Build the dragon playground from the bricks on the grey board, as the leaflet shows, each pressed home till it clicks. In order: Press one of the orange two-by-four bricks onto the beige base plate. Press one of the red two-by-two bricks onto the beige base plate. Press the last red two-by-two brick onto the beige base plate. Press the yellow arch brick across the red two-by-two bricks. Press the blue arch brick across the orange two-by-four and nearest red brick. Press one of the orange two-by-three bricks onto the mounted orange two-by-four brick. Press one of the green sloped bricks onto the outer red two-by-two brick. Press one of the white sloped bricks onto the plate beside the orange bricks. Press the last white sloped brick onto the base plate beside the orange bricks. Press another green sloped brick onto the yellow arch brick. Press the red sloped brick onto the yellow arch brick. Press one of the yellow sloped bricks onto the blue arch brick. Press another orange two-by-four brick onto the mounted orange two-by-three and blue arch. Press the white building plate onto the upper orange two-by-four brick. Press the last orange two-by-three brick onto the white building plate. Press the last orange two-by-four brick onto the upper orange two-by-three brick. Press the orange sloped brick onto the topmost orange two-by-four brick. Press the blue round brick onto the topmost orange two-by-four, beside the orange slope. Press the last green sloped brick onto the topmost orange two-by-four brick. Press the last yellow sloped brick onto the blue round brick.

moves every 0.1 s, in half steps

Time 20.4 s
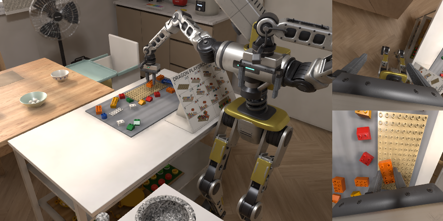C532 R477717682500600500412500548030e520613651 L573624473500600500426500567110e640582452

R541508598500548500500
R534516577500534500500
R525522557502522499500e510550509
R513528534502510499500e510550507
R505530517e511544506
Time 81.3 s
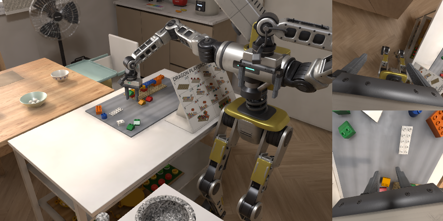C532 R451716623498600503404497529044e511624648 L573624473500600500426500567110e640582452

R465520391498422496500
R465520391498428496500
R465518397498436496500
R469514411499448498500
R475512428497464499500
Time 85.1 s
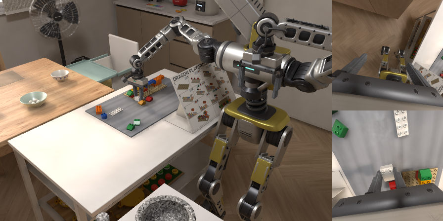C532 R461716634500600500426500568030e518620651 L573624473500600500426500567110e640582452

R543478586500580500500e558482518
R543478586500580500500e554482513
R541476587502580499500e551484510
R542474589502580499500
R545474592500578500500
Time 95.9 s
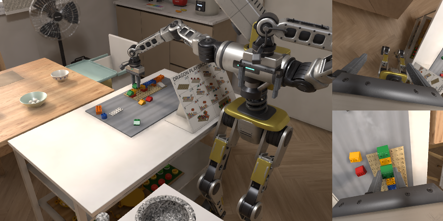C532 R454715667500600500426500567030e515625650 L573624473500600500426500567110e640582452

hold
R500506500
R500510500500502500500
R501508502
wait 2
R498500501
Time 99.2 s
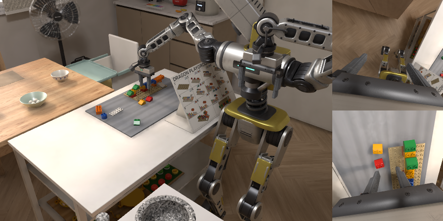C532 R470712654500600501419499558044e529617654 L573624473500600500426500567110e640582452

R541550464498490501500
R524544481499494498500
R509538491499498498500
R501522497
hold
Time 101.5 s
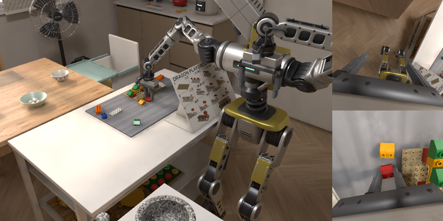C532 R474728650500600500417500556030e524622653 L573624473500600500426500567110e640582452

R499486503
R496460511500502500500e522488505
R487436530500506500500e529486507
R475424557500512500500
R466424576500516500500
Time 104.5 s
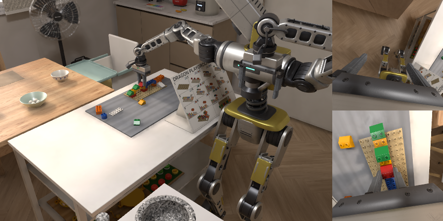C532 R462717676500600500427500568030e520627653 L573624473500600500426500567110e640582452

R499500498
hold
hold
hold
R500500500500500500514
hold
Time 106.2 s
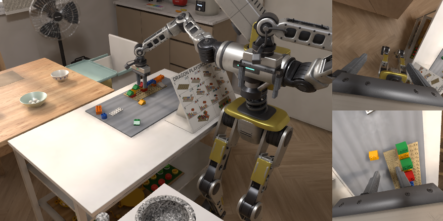C532 R463710653500600500433499574044e524616653 L573624473500600500426500567110e640582452

R504542430499508498500
R504540450499506498500
R500538471
R501534488
R499518498
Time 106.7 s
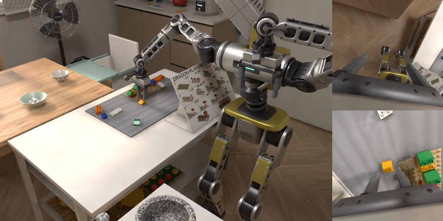C532 R464721641500600500436500577044e517618650 L572624473500600500426500567110e640582452

hold
R500500500
hold
R500502500
R500510500
R500520500
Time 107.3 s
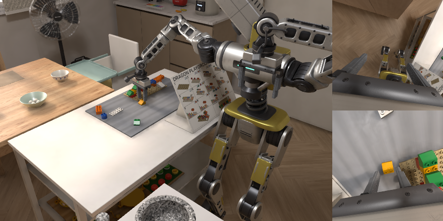C532 R464723641500600500436500577044e516619650 L573624473500600500426500567110e640582452

R500526500e490516498
R498526501
R500520500
R500512500
R500506500
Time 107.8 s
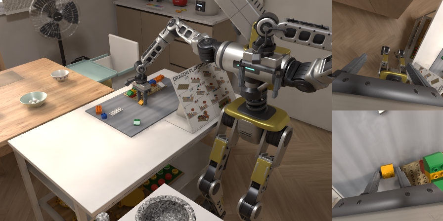C532 R464728641500600500436500577044e514622649 L573624473500600500426500567110e640582452

hold
hold
hold
R500500500500498500460
R500500500500498500460
R500500500500500500469
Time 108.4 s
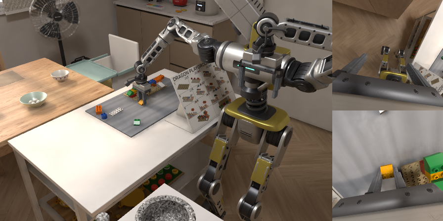C532 R464729641500600500435500576030e513622649 L573624473500600500426500567110e640582452

hold
R501486506
R504460518
R508442542500498500500
R510436572500494500500
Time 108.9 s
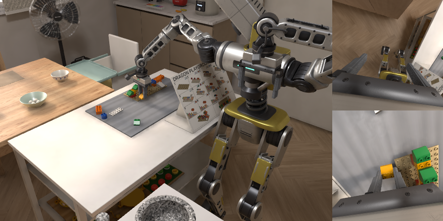C532 R465719647500600500434500575030e519619651 L573624473500600500426500567110e640582452

R513438593500492500500e554492518
R516442605500490500500
R516452611500490500500
R515462614500490500500
R513486599500492500500
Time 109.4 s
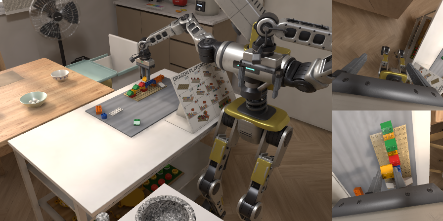C532 R469706676500600499428500569030e529618655 L573624473500600500426500567110e640582452

R509520575502494499500
R504540544
R502544519
R500532504
R500516500
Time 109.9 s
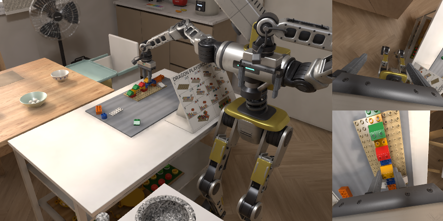C532 R470715685500600500427500568030e526626654 L573624473500600500426500567110e640582452

hold
hold
hold
R498504501
R498510501e504514500
R500510500e503512501
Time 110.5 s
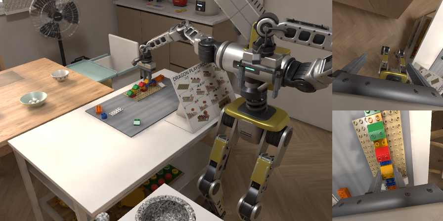C532 R470716685500600500427500568030e526627654 L573624473500600500426500567110e640582452

R503504503
R501502502
R496502500
R497500497
R502502495
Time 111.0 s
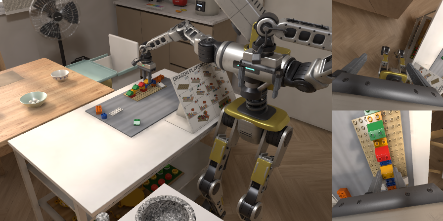C532 R470717684500600500427500568030e526628654 L572624473500600500426500567110e640582452

R504502498
R502504504
R499512503
R499520503500500500500
R501524502
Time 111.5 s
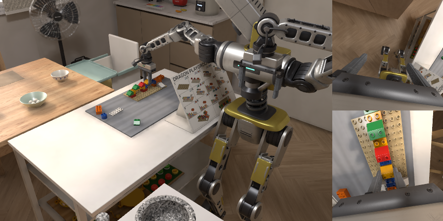C532 R470717684500600500427500568030e525629654 L573624473500600501426500567110e640582452

R501522502
R501512502
R501502502
R501500502
hold
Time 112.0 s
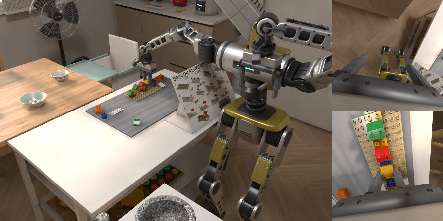C532 R470717685500600500427500568030e526628654 L572624473500600500426500567110e640582452

R500500500
hold
R500500500500500500514
hold
hold
hold
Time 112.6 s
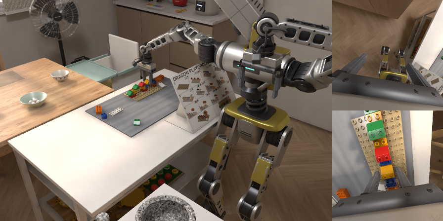C532 R470717685500600500427500568044e526628654 L573624473500600500426500567110e640582452

R500494500
R497474497
R492452492500498500500
R472448471500492500500
R450458448503484501500
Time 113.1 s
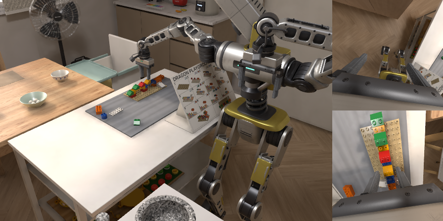C532 R466708680500600500424500565044e526623654 L573624473500600500426500567110e640582452

R432484432504474500500
R425506424504466500500e449508483
R421520421504460500500e445518479
R422524423506456499500e435520472
R422526423508452499500
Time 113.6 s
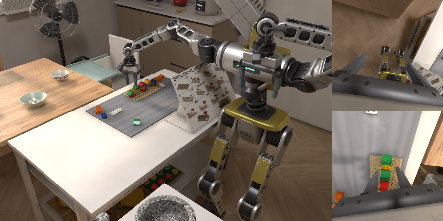C532 R446711660499600506406497534044e512624649 L573624473500600500426500567110e640582452

R424526422508452499500
R424526422506454499500
R424526427508454499500
R426526428507458497500
R432524430505464498500
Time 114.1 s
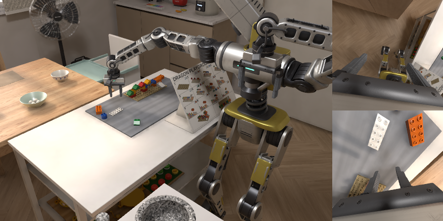C532 R425718639498599511400499492044e493630634 L572624473500600500426500567110e640582452

R444520442504474498500
R456514454504482498500
R466512467503488501500
R475508474501492502500
R485504487
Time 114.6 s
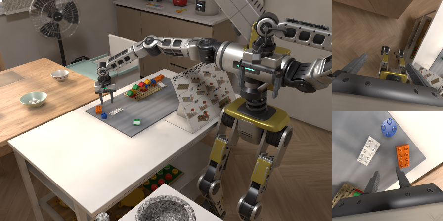C532 R415721629497599513402500479044e483636621 L572624473500600500426500567110e640582452

hold
hold
hold
B504500499
B516500496
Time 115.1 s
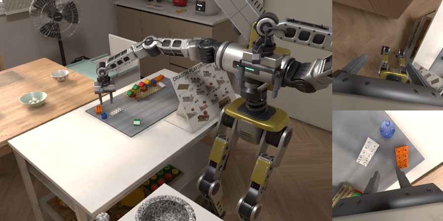C532 R415721628496599513402499479044e482636620 L572624473500600500426500567110e639582451

B531500493
B541500491
B539500491
B526500494
hold
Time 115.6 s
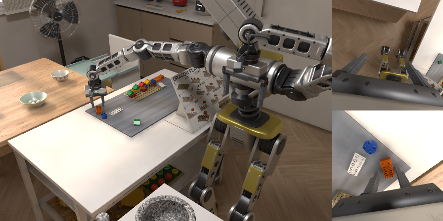C532 R404721620497599514402500482044e472636610 L557624460501600501428500569110e625582437

hold
R504498503500500500500
hold
R499502498
hold
hold
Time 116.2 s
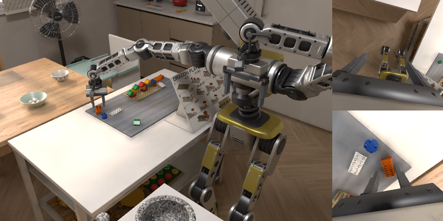C532 R405721621497599514402500482044e472636610 L558624461500600500428500569110e625582437

hold
R496504502500498500500
R493506503
R495512503500498500500
R498520501
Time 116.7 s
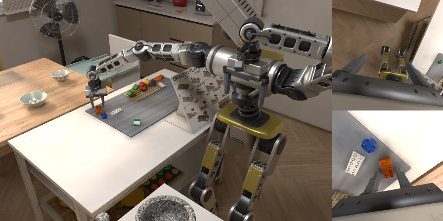C532 R404723621497599514402500480044e471638608 L558624461500600500428500569110e625582437

R500526500
R501528502
R500522500
R500514500
hold
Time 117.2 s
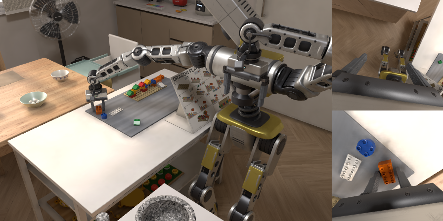C532 R404729621497599514402500480044e470642605 L558624461500600500428500569110e625582437

R500502500
hold
hold
R500500500500500500460
R500500500500500500460
R500500500500500500464
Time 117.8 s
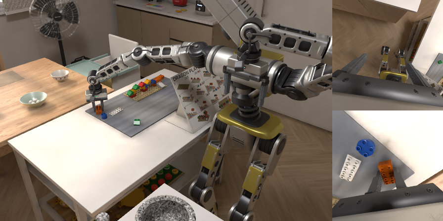C532 R404729621497599514402500480031e470642604 L558624461500600500428500569110e625582437

hold
R501494502
R504470503
R510444511500502500500
R531432532500508500500
R555436554499514498500
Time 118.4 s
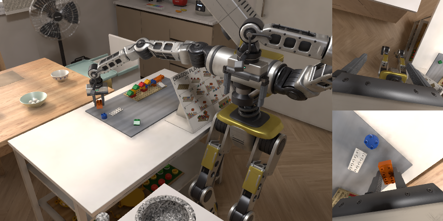C532 R407719624497599514402500483031e474635614 L558624461500600500428500569110e625582437

R574452571497520499500
R585470581497526499500
R590482586498532501500e576472566
R590488586500534500500e575480555
R590490586499536498500
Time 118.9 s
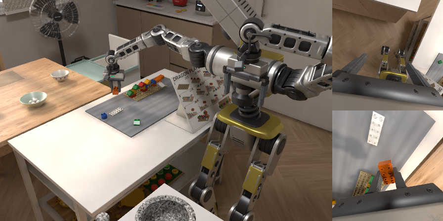C532 R430711646500599513400499508031e495626634 L558624461500600500428500569110e625582437

R591490587499538498500
R589490588499538498500
R589490588499538498500
R588488587500538500500e561492522
R591488587502536499500e560494518
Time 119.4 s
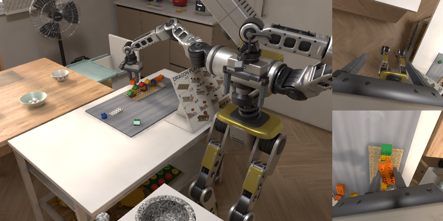C532 R454708670505599511409500543031e512621641 L558624461500600500428500569110e625583437

R590490586502534499500e552500515
R588492587502530499500
R584498584502526499500
R579506577502522499500
R562522559502516499500
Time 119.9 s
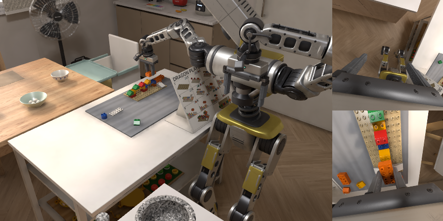C532 R477707693509599510424500565031e523623644 L558624461500600500428500569110e625582437

R542534542500508500500
R520538524
R506536508
R500522500502500499500
hold
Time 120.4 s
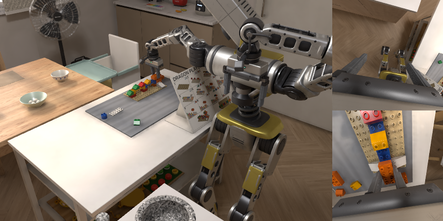C532 R483716698509599510427500568031e522631644 L558624461500600500428500569110e625582437

hold
R500506500
R501510502
R498508501500502500500
hold
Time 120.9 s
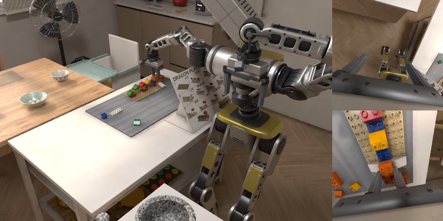C532 R483717699510599510427500568031e522632644 L558624461500600500428500569110e625582437

R501502497
R504500500
R502500504
R498500505
R496502500
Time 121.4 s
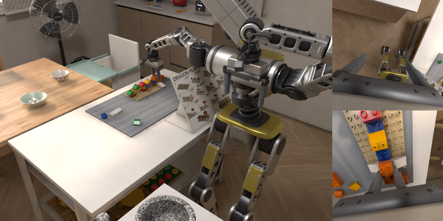C532 R483717699510599510427500569031e522633644 L558624461500600500428500569110e625582437

R499504498
R501516497
R501528497
R501536497
R499534498
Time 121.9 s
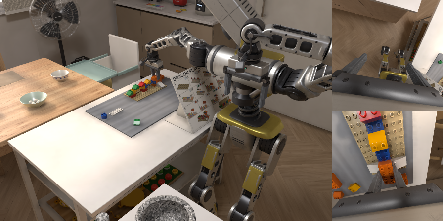C532 R483718699509599511427499569031e521634644 L559624460500600501428500569110e625582437

R499520498
R499504498
R501500497
hold
hold
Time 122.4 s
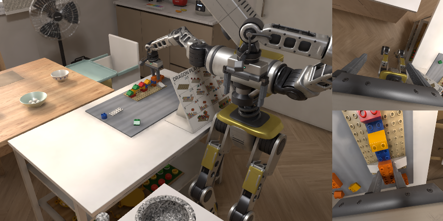C532 R483718699510599511427500569031e521633644 L558624461500600500428500569110e625582437

hold
R500500500498500501513
hold
hold
hold
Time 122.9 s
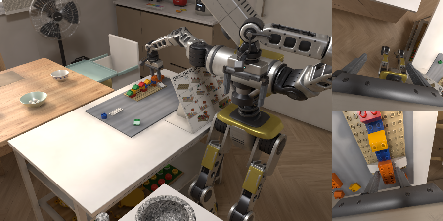C532 R483718699510599510427500569044e521633644 L558624461500600500428500569110e625582437

R500494500
R498472496
R492448488
R475442461500498500500e514446502
R455454433498498501500
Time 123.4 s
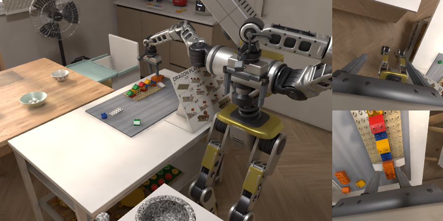C532 R479708693509599510427500568044e524625645 L558624461500600500428500569110e625582437

R441478413496498502500
R434502403496496502500
R430514400495496504500
R432518400495496504500e468496493
R432520400495496504500e465504492
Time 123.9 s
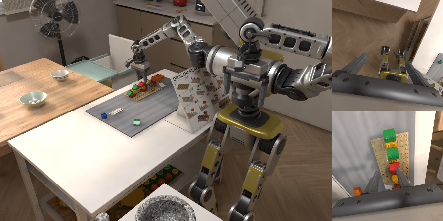C532 R462709667506600507425500566044e518618643 L558624461500600500428500569110e625582437

R430520400495496504500e457508489
R432520400493496503500e454512487
R432518400493494503500e450514484
R432518400495494504500e447518481
R430518400495496504500
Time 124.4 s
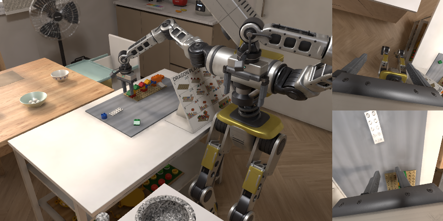C532 R443714639502600502422500562044e505621639 L558624461500600500428500569110e625582437

R435520405495496504500
R440520411
R449520427499498503500
R462518443
R473520462
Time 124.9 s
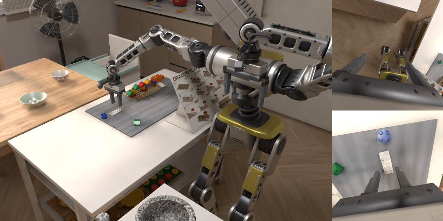C532 R429719619500600501420500561044e490626630 L558624461500600500428500569110e625582437

R482520476498500501500
R492514488
hold
hold
hold
R500514500
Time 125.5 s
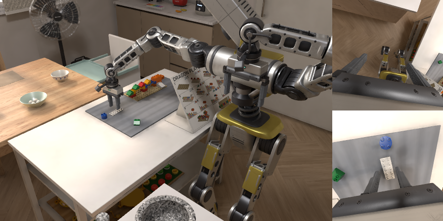C532 R428722617500600500421500561044e487627628 L558624461500600500428500569110e625582437

R500526500500498500500
R502532499
R500530500
R500524500
R500516500
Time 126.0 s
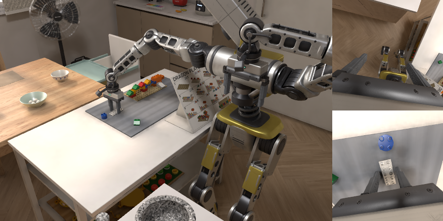C532 R428729617500600500420500560044e484629625 L558624461500600500428500569110e625582437

hold
hold
hold
R500500500500500500460
R500500500500500500460
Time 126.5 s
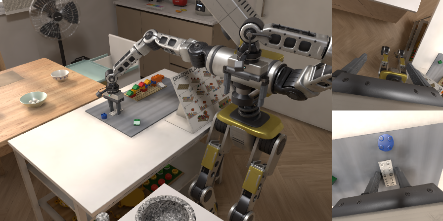C532 R428730617500600500420500560031e484630625 L558624461500600500428500569110e625582437

R500500500500500500469
hold
R501484502
R503456505
R516436524e545480538
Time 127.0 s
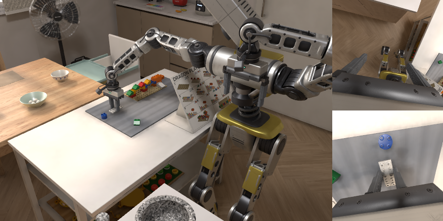C532 R428724618500600500420500560031e486628627 L558624461500600500428500569110e625582437

R535430550500502500500e563476548
R551442575e574472549
R564460591500504500500e574474542
R567476599e575478535
R569484602499504498500e568482527
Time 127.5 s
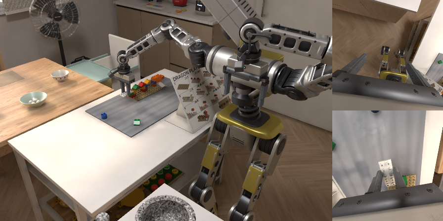C532 R444712640500600500422500562031e505621639 L558624461500600500428500569110e625582437

R571486601499506498500e564488523
R572488603e562492519
R570488604500504500500e556498515
R569486602500506500500e553504513
R569486602502506499500
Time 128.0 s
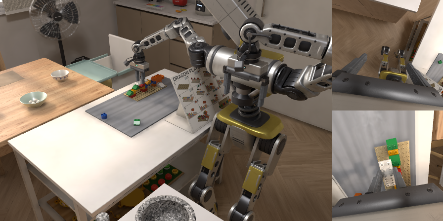C532 R463708668500600500425500566031e521620644 L558624461500600500428500569110e625582437

R572486603502504499500
R569488602500504500500
R567492599500504500500
R558502585
R546510569502502499500
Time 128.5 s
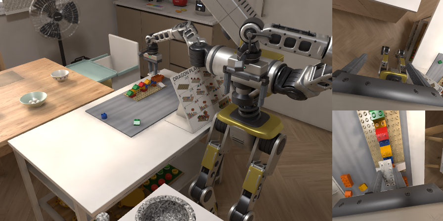C532 R480707694500600499427500568031e527626645 L558624461500600500428500569110e625582437

R531520547
R517528525
R505524511
R500512504
hold
